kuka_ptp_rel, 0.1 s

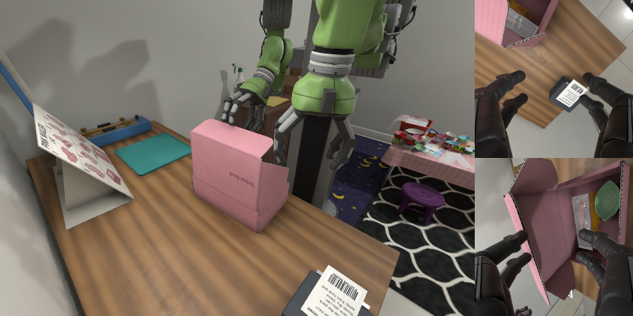R joints -32 -19 58 90 12 -111 -109, 563 -30 1023, 68 -6 -73, -72 18 -68, 67, tips 18 -42 146, 18 41 147, -18 41 147, -18 -43 147. L joints 4 41 67 0 53 -135 -12, 668 226 1071, 1 -4 -100, -50 86 -4, 77, tips 18 46 146, 18 -47 147, -18 -47 147, -18 47 147. Torso joints 729. Base. Camera 1019 344 1287, -65 -54 -54, -63 77 -1

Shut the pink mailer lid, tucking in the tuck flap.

R: PTP_REL {A1 0.36, A2 0.99, A3 1.81, A4 -2.08, A5 1.87, A6 -3.72, A7 5.13}
R: GRIP(69.9)
R: SET_thumb({thumb_x 0.0, thumb_y -1.0, thumb_z 0.0})
L: PTP_REL {A1 -0.17, A2 0.05, A3 -0.08, A4 -0.08, A5 -0.29, A6 -0.20, A7 0.16}
L: GRIP(77.2)
